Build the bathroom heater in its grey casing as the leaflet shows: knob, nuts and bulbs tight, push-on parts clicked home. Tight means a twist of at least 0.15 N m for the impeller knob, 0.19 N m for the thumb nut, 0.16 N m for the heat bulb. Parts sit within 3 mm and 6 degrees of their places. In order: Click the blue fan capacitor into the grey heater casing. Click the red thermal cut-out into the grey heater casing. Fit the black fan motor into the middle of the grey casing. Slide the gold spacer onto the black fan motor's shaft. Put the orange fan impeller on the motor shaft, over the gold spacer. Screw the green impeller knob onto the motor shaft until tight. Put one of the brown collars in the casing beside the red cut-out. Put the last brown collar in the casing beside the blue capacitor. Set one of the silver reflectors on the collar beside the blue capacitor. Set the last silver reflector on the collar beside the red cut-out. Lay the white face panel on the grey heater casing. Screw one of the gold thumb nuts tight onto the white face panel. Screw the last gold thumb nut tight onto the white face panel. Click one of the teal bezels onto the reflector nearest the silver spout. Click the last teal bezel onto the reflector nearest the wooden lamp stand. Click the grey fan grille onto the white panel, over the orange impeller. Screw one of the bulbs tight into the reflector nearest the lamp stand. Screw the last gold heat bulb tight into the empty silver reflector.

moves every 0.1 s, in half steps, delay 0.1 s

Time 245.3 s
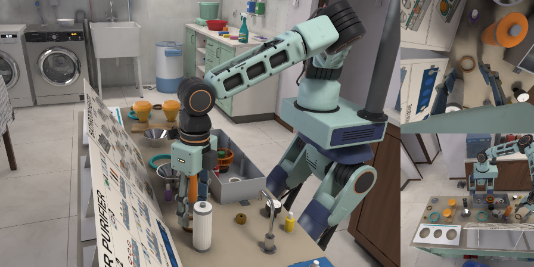C523 R500617414500600500557500582064e577516443

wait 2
R499508502
R496516505
R496524505
R499526502
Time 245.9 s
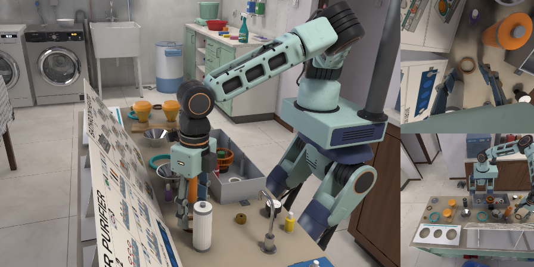C523 R500619415500600500557500582064e576516443

R500520500
R500512500
R500506500
hold
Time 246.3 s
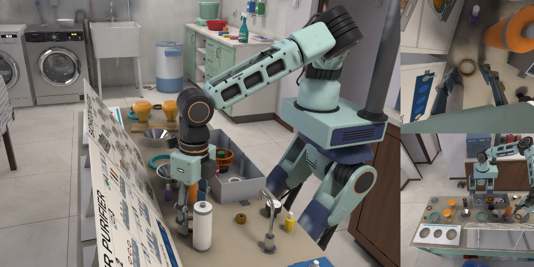C523 R500623415500600500557500582064e575518443

hold
hold
R500500500500500500481
hold
hold
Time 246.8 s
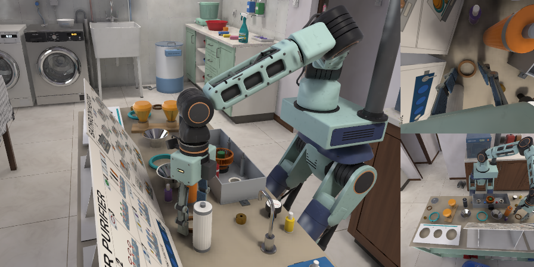C523 R500623415500600500557500582059e575519443

hold
hold
hold
R500490500500500500493
R500476500500500500504
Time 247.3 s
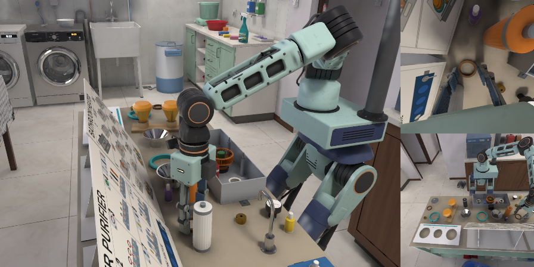C523 R500623415500600500557500582051e575519443

R500450500
R500422500
R504402505e518456516
R509396512e524454518
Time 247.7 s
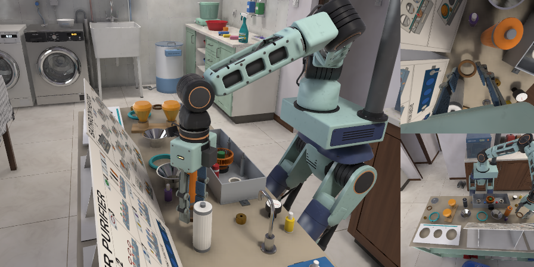C523 R500613415500600500557500582051e577513445

R523408530501498498500
R540426553
R558450576503498500500
R569476592503498500500
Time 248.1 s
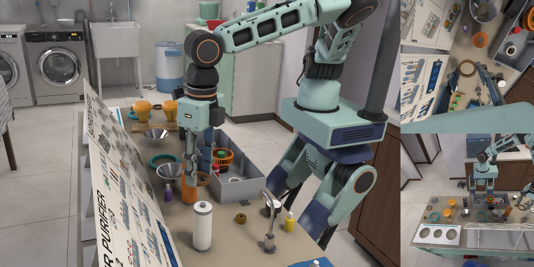C523 R505593421500600499556501583051e584500451

R572498594501498498500e565442544
R567510590501498498500
R560522577
R547534560
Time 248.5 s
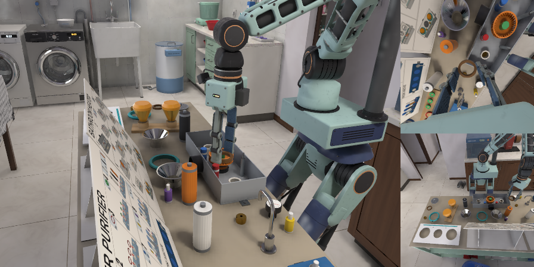C523 R520591441499600499555502584051e598486461

R535548546503498500500
R525560534
R516564522e490516480
R509564512e485522474
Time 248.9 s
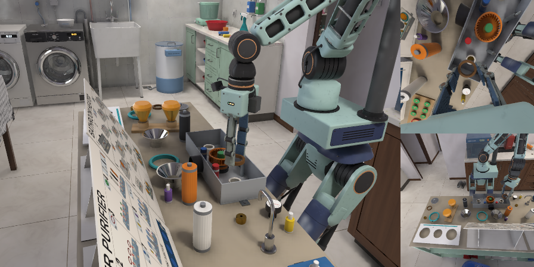C523 R528600452500600500553500585051e601483464

R504552505e484520478
R500532503
R500518500
hold
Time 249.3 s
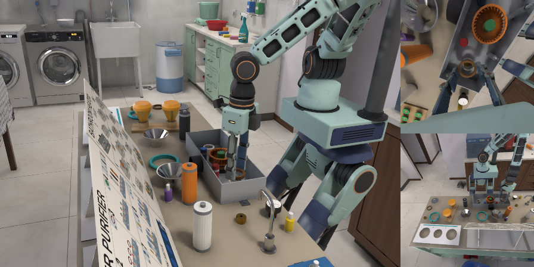C523 R529612454500600500554500584051e598487460

hold
hold
R499508504
R498516506
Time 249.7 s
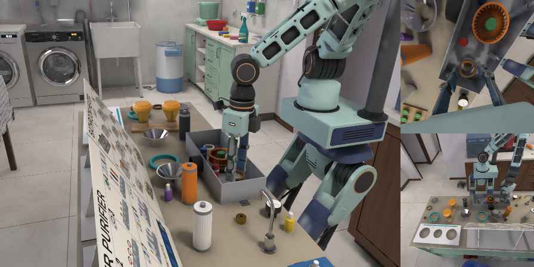C523 R529612454500600500554500584051e597487459

R498518503
R500516500
R500518500
R500520500
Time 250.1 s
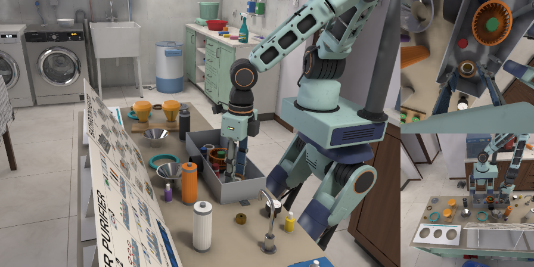C523 R529616454500600500554500584051e595489458

R500524500
R500522500
R500518500
R500512500
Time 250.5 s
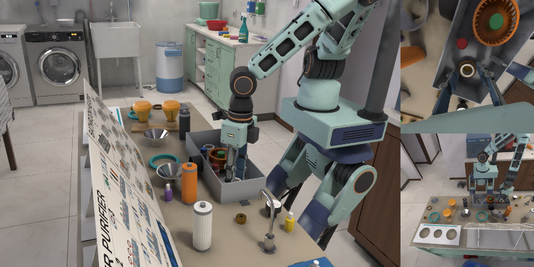C523 R529621454500600500554500584051e593491456

R500506500
R500502500
R500502500
hold
R500502500500500500510
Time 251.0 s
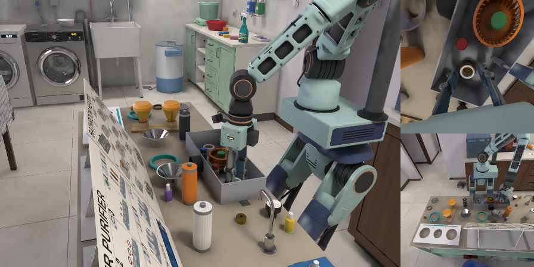C523 R529622455500600500554500584051e592491456

R500502500501500498507
hold
R500500500500500500500
hold
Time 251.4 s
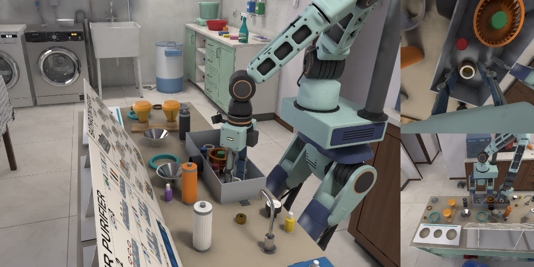C523 R529623455500600500554500584058e592492456

hold
hold
R500488500
R500472500
R500448500e527480518
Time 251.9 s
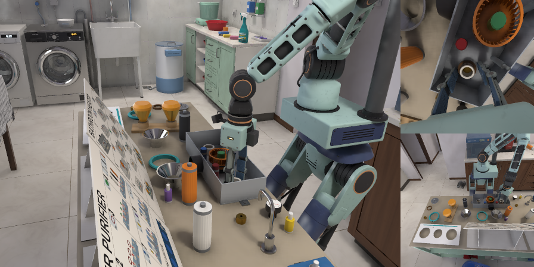C523 R529622455500600500554500584058e592491456

R500430500
R501422498
R500424500
R499436502
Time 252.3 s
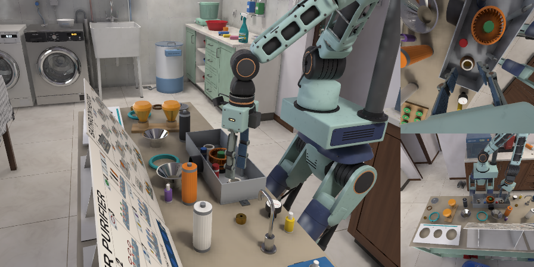C523 R529606454500600499553501584058e600483464

R500450500
R500466500
R500480500e509498502
hold
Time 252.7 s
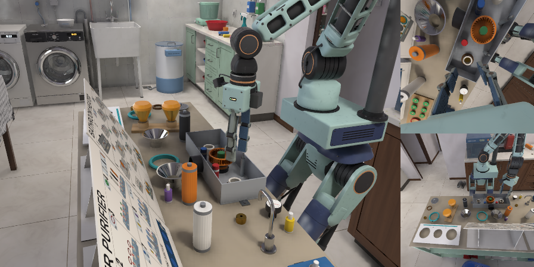C523 R529596454500600500553500585058e602480468

hold
hold
hold
B500499500
B500495500
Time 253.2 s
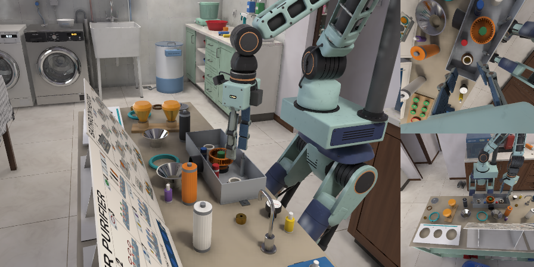C523 R529595455500600500553500585058e603480467

B500489500
B500484500
B500479500
B500475500
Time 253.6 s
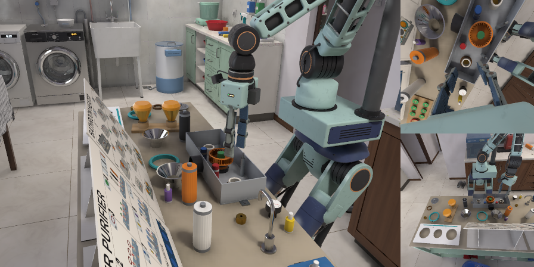C523 R528595458500600500553500585058e602480471

B499471500
B499468500
B500466499
B500465499
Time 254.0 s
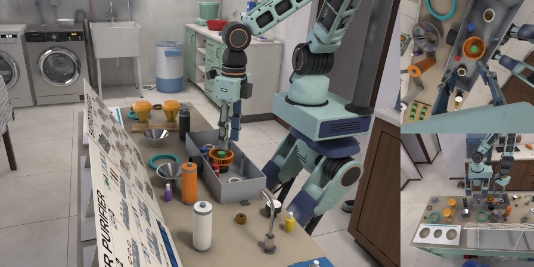C523 R524595470500600500553500585058e598480483

B500465500
B499465500
B499466500
B500468500
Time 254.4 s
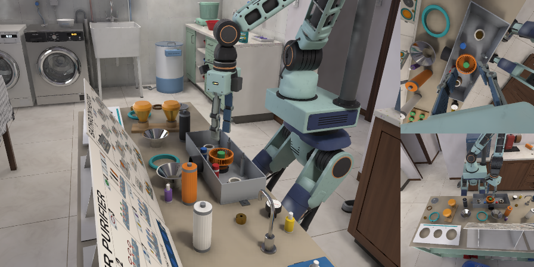C523 R519595485500600500554500584058e593480498

B500471500
B500475500
B500480500
B500485500
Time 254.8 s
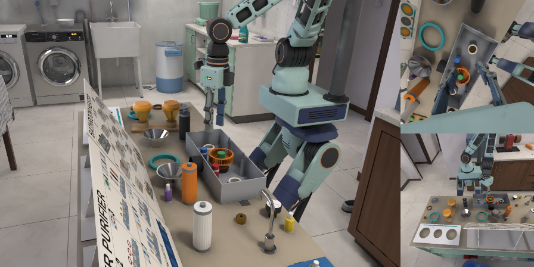C523 R515595498500600500554500584058e589480510

B500490500
B500495500
hold
hold
